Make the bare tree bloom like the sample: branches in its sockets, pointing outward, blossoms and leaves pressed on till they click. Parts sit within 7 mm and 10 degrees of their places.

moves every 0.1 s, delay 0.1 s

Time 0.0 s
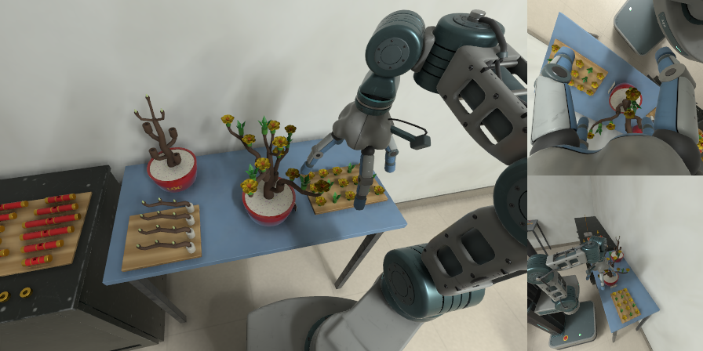C550 R548606342500600500400500498160t500407658i593500658m500593658r407500658e574550281 E498550

hold
R500497500
R500490500e501491500
R500482500e500482500
R500475500e501477500
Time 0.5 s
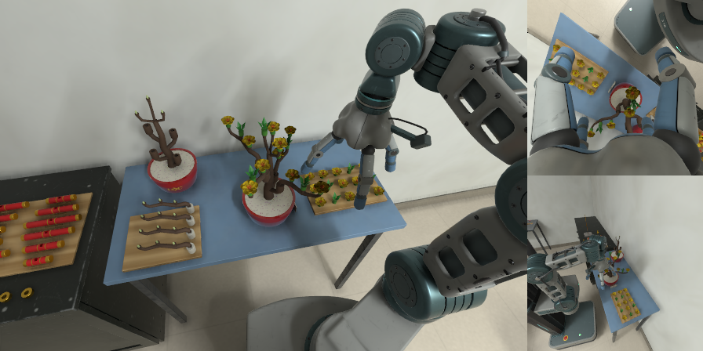C550 R548606342500600500400500498160t500407658i593500658m500593658r407500658e575551281 E498550

R500473500e502477500
R500475500e501477500
R500481500e497479500
R500490500e496488500
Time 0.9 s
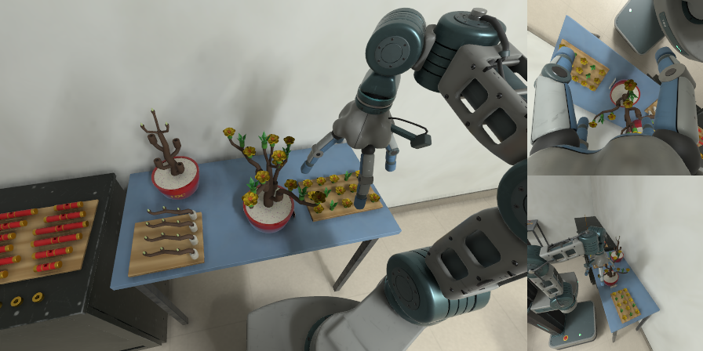C550 R548606342500600501400500498160t500407658i593500658m500593658r407500658e575551281 E498550

hold
hold
hold
hold
hold
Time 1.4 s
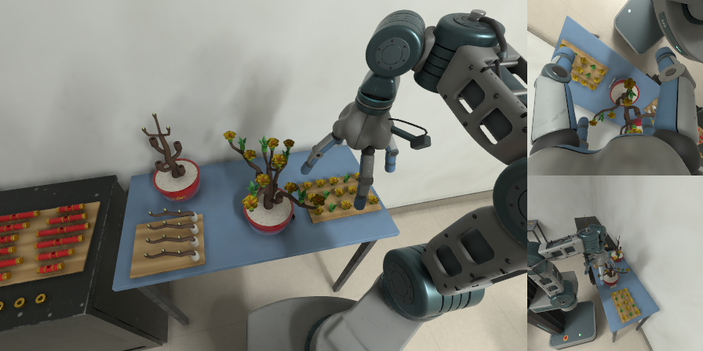C550 R548606342500600500400500498160t500407658i593500658m500593658r407500658e574550281 E498550

B498500506
B492500518
R499500499 B486500534
B480499548
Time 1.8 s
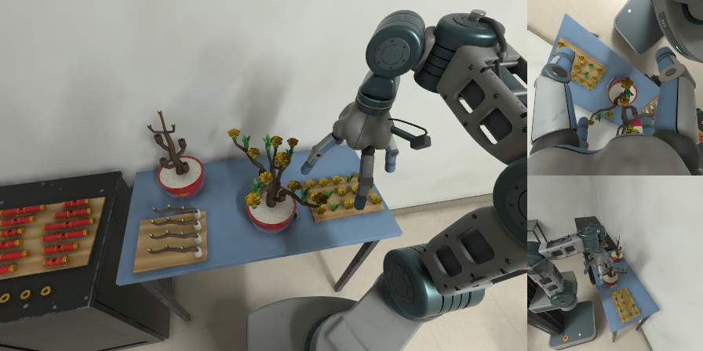C551 R548606342500600500400500498160t500407658i593500658m500593658r407500658e575550281 E498550

R499499500 B475499559
R499499500 B472498566
B470498570
B469498572
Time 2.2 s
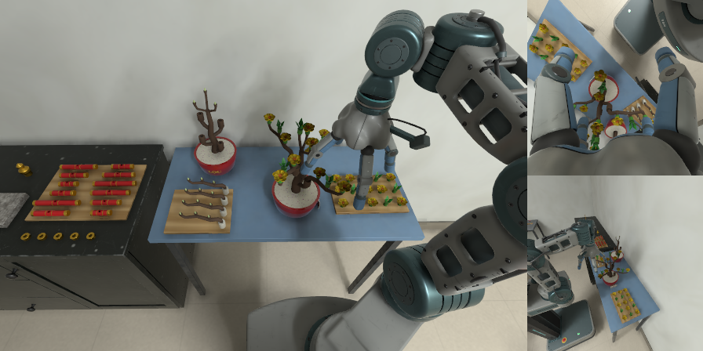C550 R548606342500600500400500498160t500407658i593500658m500593658r407500658e575550282 E498550

B469498570
B471498566
B475498558
B480499546
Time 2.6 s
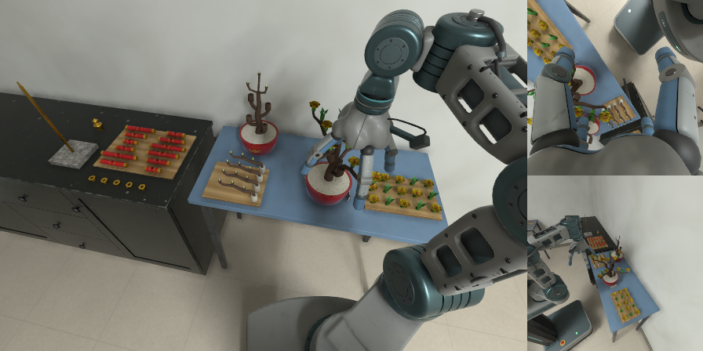C550 R548606342500600500400500498160t500407658i593500658m500593658r407500658e575550282 E498550

B485499533
B491500519
R501501500 B497500508
R501501501 B501500506
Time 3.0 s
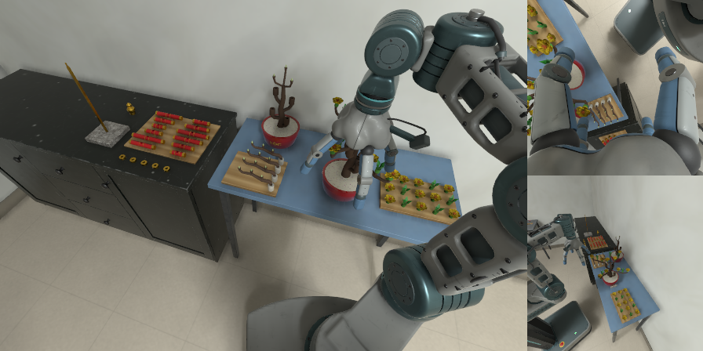C550 R548606342500600500400500498160t500407658i593500658m500593658r407500658e575550282 E498550

B503500513
B503500524
B504500533
B505500540
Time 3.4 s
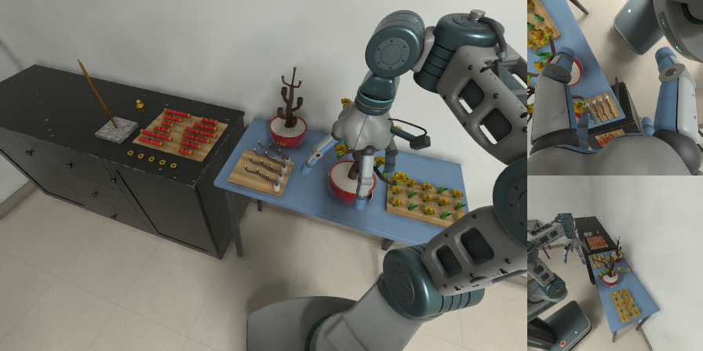C550 R548606342500600500400500498160t500407658i593500658m500593658r407500658e575550281 E498550

B506500547
B506500553
R499500500 B507500559
B508500565
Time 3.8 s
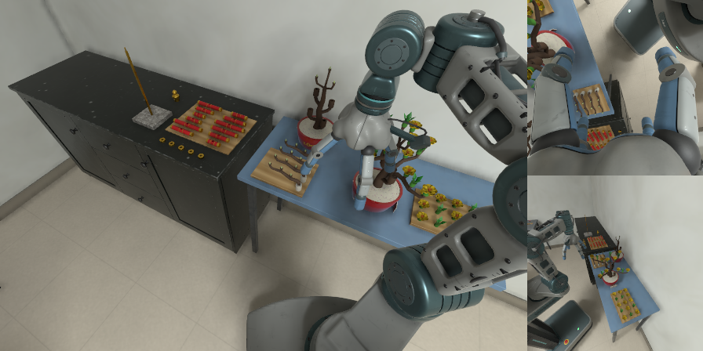C550 R548606342500600500400500498160t500407658i593500658m500593658r407500658e575550280 E498550

B509500571
B509500575
B510500578
B510500581
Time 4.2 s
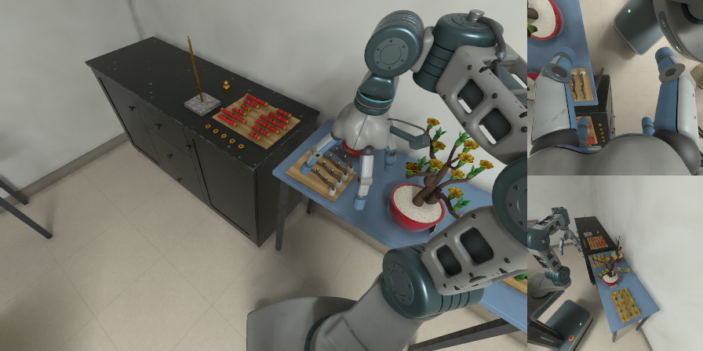C550 R548606342500600500400500498160t500407658i593500658m500593658r407500658e575550280 E498550

B510501584
B511501585
B511501584
B510501583
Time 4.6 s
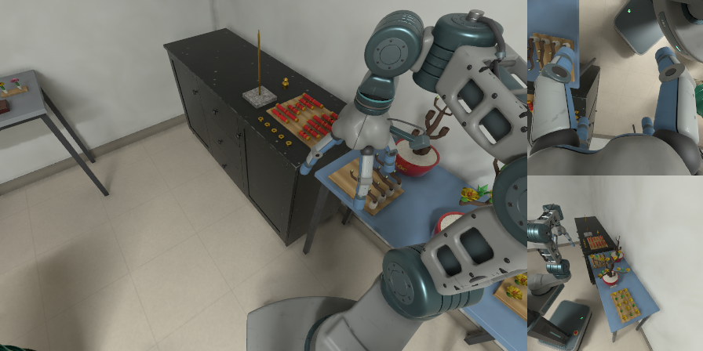C550 R548606342500600500400500498160t500407658i593500658m500593658r407500658e575550280 E498550

B510501582
R499499499 B510501578
B510500574
B509500570
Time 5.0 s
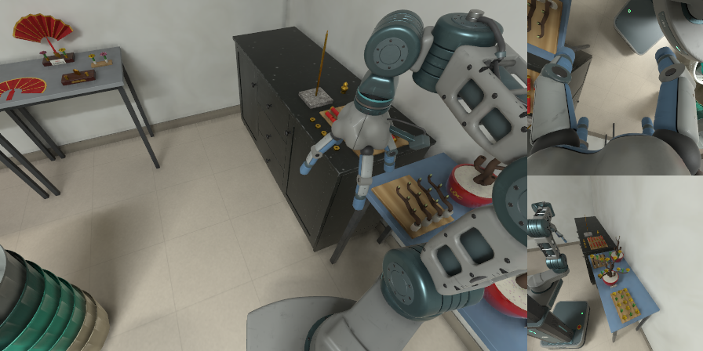C550 R548606342500600500400500498160t500407658i593500658m500593658r407500658e575550280 E498550

B508500566
B507500561
R501500500 B507500554
B506500546
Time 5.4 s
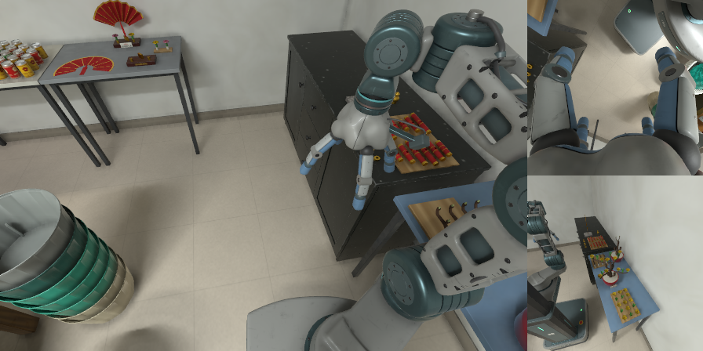C550 R548606342500600500400500498160t500407658i593500658m500593658r407500658e575550280 E498550

B505500538
B504500531
B503500523
B502500514
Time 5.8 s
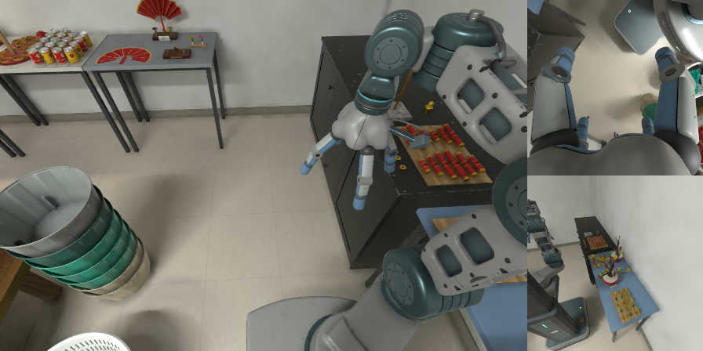C550 R548606342500600500400500498160t500407658i593500658m500593658r407500658e575550281 E498550

R501500500
B501500497
B504500489
R500500500 B507500479
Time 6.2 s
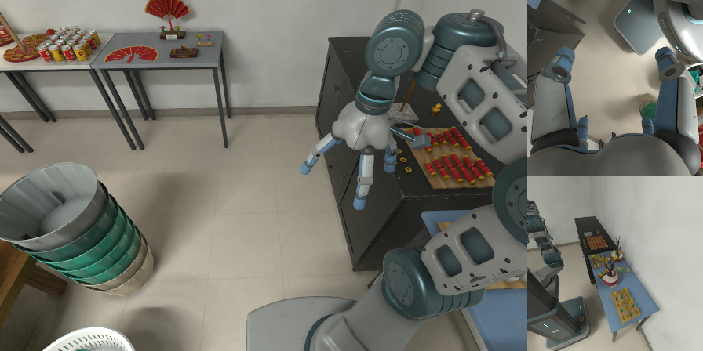C550 R548606342500600500400500498160t500407658i593500658m500593658r407500658e574550282 E498550

B510500471
R501500500 B512500464
B515499458
B517499451
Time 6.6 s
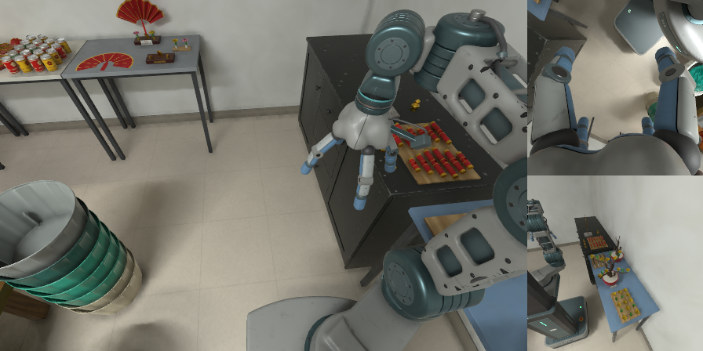C550 R548606342500600500400500498160t500407658i593500658m500593658r407500658e574550281 E498550

B519499445
B521499440
R501500500 B523499434
B525498429
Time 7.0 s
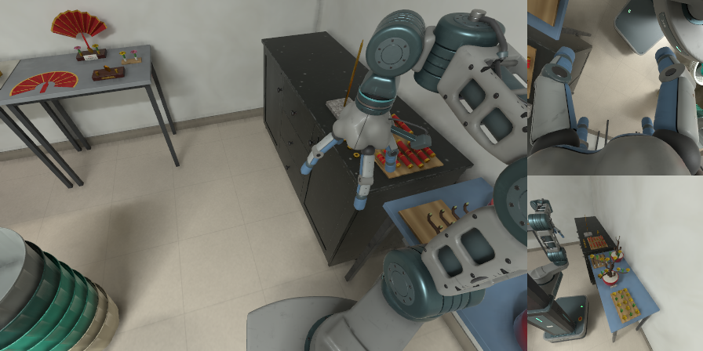C550 R548606342500600500400500498160t500407658i593500658m500593658r407500658e574550281 E498550

B526498425
B527498423
B528498422
B529498419
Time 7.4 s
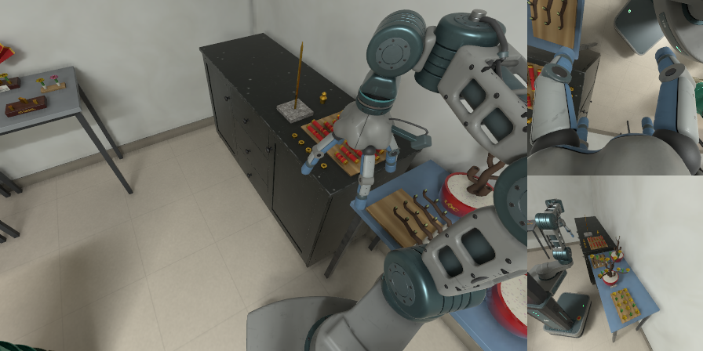C550 R549606342500600500400500498160t500407658i593500658m500593658r407500658e574550281 E498550

B529498418
B528498418
B528497419
B527498421
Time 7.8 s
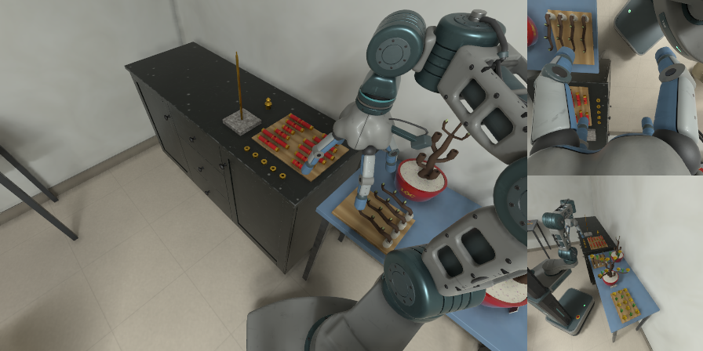C550 R549606342500600500400500498160t500407658i593500658m500593658r407500658e574550281 E498550

B526498426
B525498429
B524498432
B522498438
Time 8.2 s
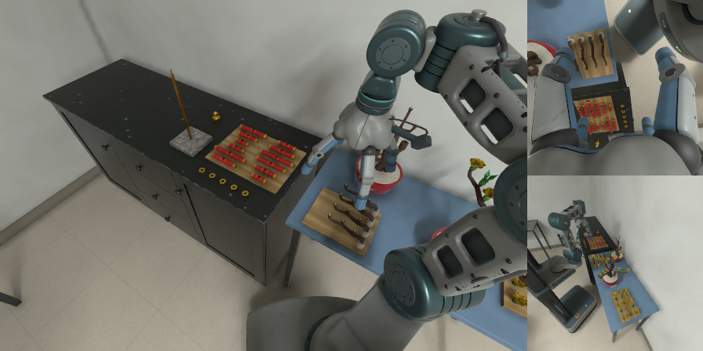C550 R549606342500600500400500498160t500407658i593500658m500593658r407500658e574550281 E498550

B520498444
B518498449
B515499456
B513499464
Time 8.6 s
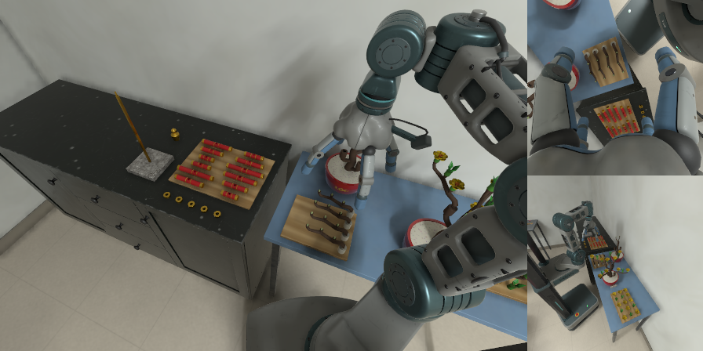C550 R549606342500600500400500498160t500407658i593500658m500593658r407500658e574550281 E498550

R499500499 B510499471
B507499478
B504499486
R499499499 B502499493
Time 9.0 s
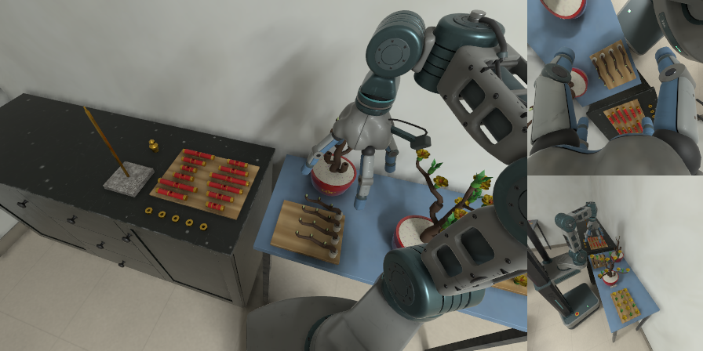C550 R548606342500600500400500498160t500407658i593500658m500593658r407500658e574550281 E498550

hold
hold
hold
B500500500 E498500
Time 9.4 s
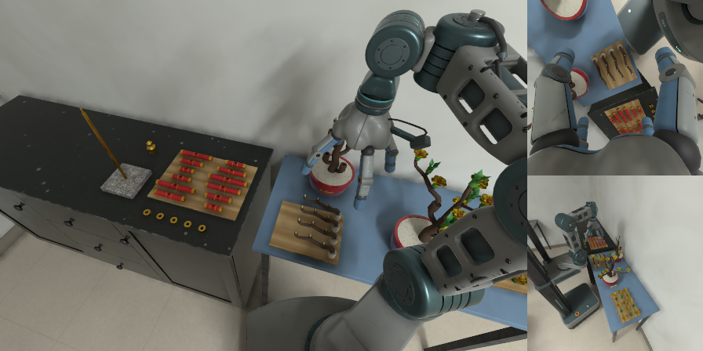C550 R548606342500600500400500498160t500407658i593500658m500593658r407500658e574550281 E498550

E482497
E452493
E418489
E391485
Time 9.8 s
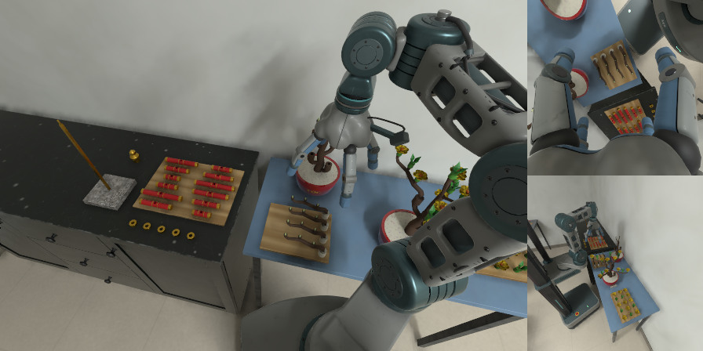C550 R535607346500600500401500487160t500407658i593500658m500593658r407500658e568550289 E492549

E379483
E385484
E408487
E442492
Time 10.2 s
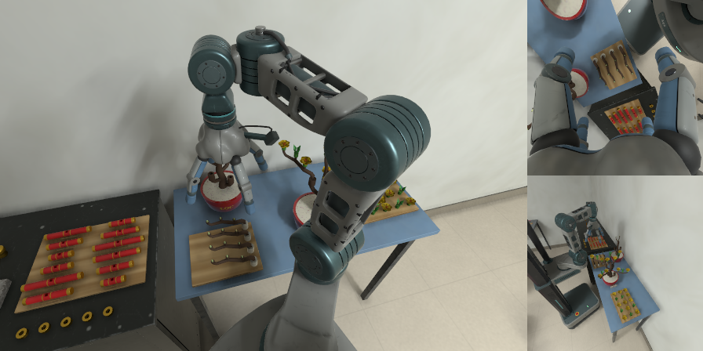C546 R475608348500600500419500441160t500407658i593500658m500593658r407500658e531552313 E463545

hold
hold
hold
hold
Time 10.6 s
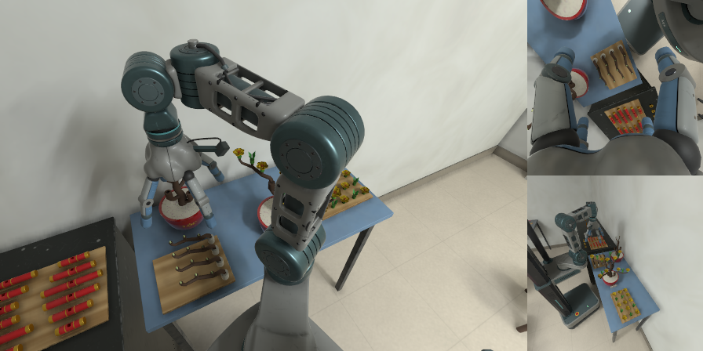C544 R458608343500600500428500430160t500407658i593500658m500593658r407500658e519552317 E455544

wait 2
R490504503498509500500
R480508507497518500500
R472511510496524500500
R469513511496527500500
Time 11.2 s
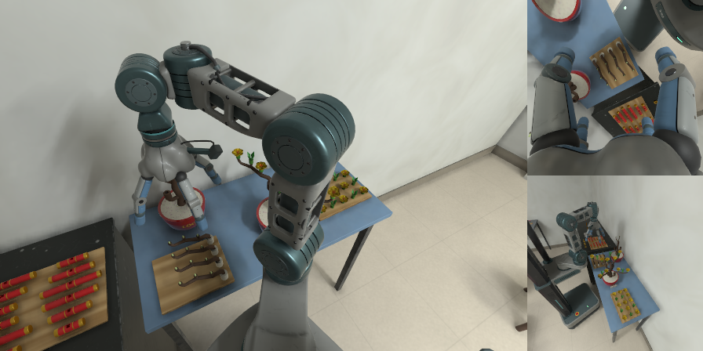C544 R454610344500600498420498440160t500407658i593500658m500593658r407500658e515552319 E455544

R469514512496529500500
R469515513497529500500
R470515513497529499500
R470516513497529499500
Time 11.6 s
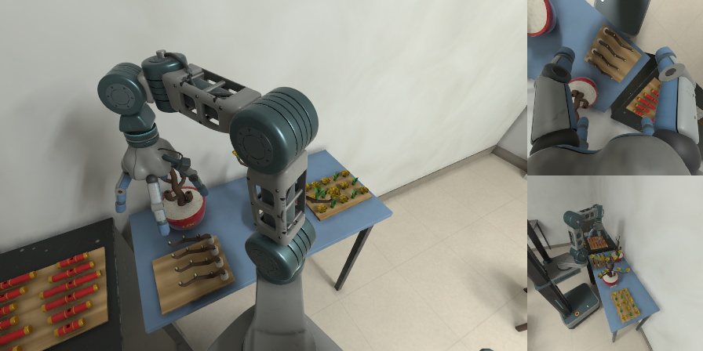C544 R441617349498600492403497477160t500407658i593500658m500593658r407500658e504552324 E455544

R470518514498529499500
R471519515498529499500
R473520515499529499500
R473522516499529498500
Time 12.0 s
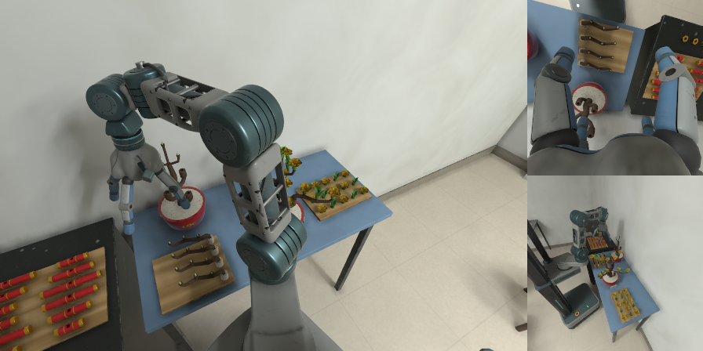C544 R429624355497599488402499519160t500407658i593500658m500593658r407500658e492554330 E455544

R474522516499528498500
R475523516499528498500
R477525516500529498500
R478526516501529497500
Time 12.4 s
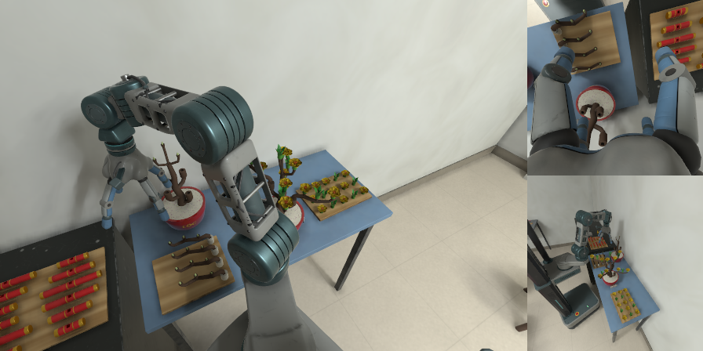C544 R418634362496599488419504558160t500407658i593500658m500593658r407500658e481557335 E455544

R479527517501529497500e477512511
R480528517501529497500
R482529517501528498500
R482529517502528498500
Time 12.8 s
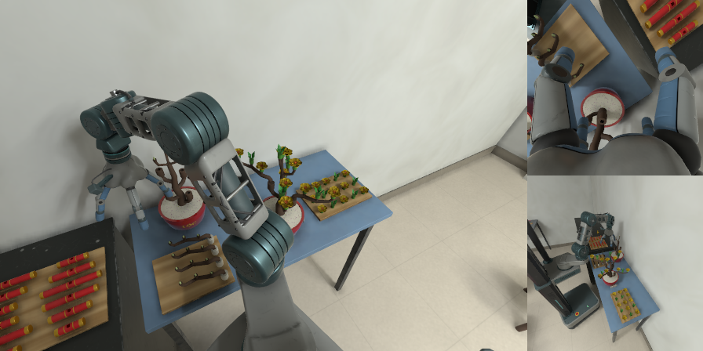C544 R409646369496599490451507587160t500407658i593500658m500593658r407500658e470562339 E455544

R484530517503529497500
R487531518503529497500
R488532517503528497500
R490532517504528497500
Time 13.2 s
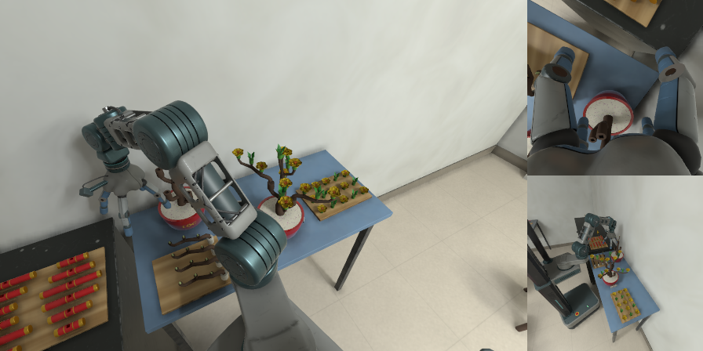C544 R402658377497600494492506599160t500407658i593500658m500593658r407500658e460568343 E455544

R492530515504526498500
R494525513504521498500
R497515508503512499500
hold
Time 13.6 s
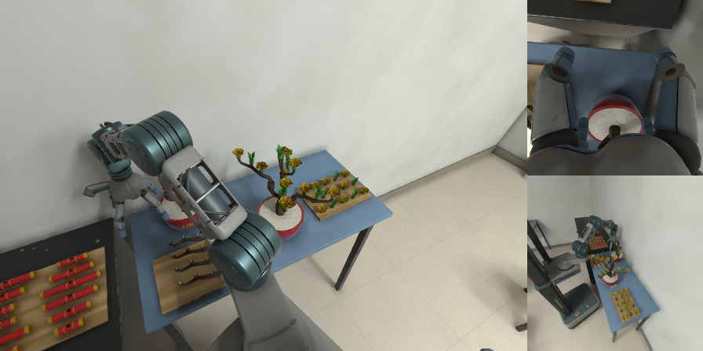C544 R399671383500600499529501596160t500407658i593500658m500593658r407500658e452575346 E455544

hold
R501499499500500500500
R500500500
hold
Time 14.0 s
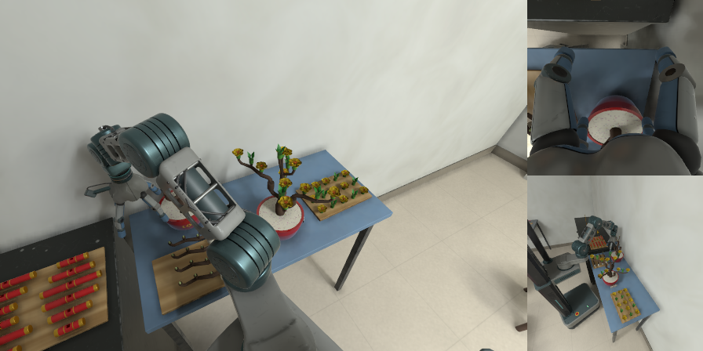C544 R399672384500600500533500595160t500407658i593500658m500593658r407500658e451575346 E455544

hold
Rt500495498i505500498m500505498r495500498
Rt500486492i514500492m500514492r486500492
Rt500478486i523500486m500523486r477500486
Rt500478485i523500484m500523484r477500484
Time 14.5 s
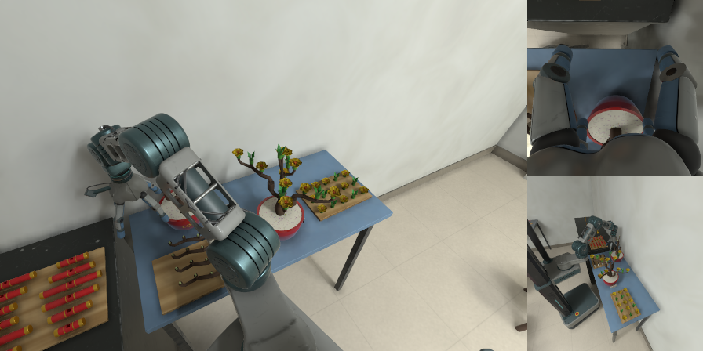C544 R399672384500600500533500595160t500401655i598500655m500598655r402500655e451575346 E455544

Rt500485489i516500488m500516488r484500488
hold
Rt500498498
hold
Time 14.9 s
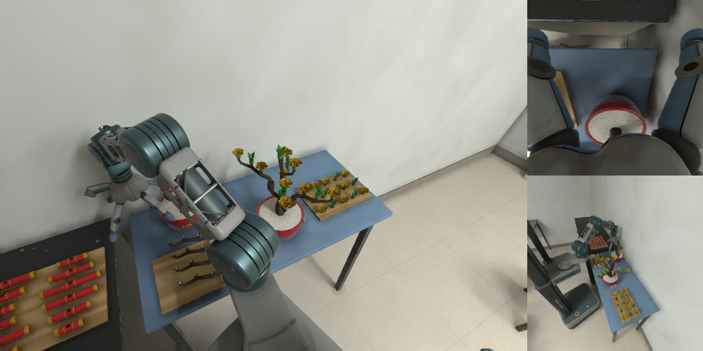C544 R399672384500600500533500595160t500378639i621500640m500621640r379500640e451575346 E455544

R500501500
R499507500
R498514500
R498518500
R499519500
